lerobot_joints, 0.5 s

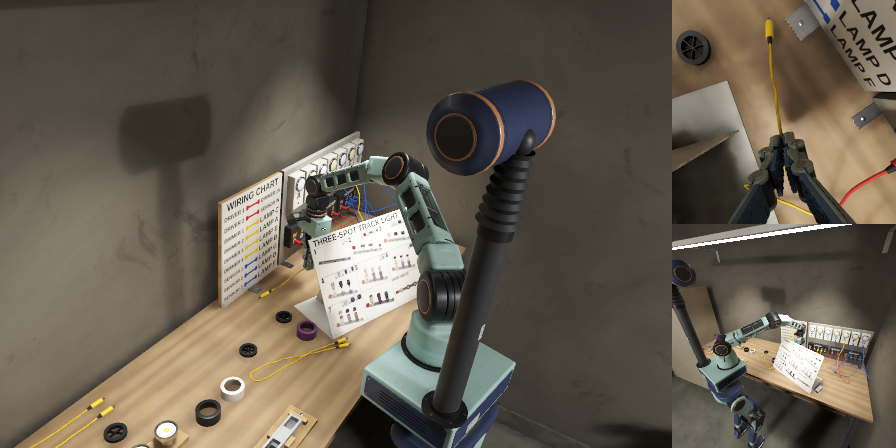R joints 38 65 33 66 -32 59 -85, 619 -212 89, 0 6 -100, 99 -16 -1, 3. Torso joints 424. Base. Camera -352 870 1036, 55 -68 -48, -74 -67 10
{"j1.pos": 38.3, "j2.pos": 64.5, "j3.pos": 33.1, "j4.pos": 66.5, "j5.pos": -31.6, "j6.pos": 58.5, "j7.pos": -85.4, "grip.pos": 2, "t1.pos": 423.8, "forward.pos": 0.0, "left.pos": 0.0, "turn_left.pos": 0.0}

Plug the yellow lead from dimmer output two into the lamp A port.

{"j1.pos": 40.8, "j2.pos": 72.7, "j3.pos": 32.9, "j4.pos": 60.4, "j5.pos": -34.7, "j6.pos": 56.8, "j7.pos": -90.4, "grip.pos": 0, "t1.pos": 424.1, "forward.pos": 0.1, "left.pos": -0.2, "turn_left.pos": 0.0}
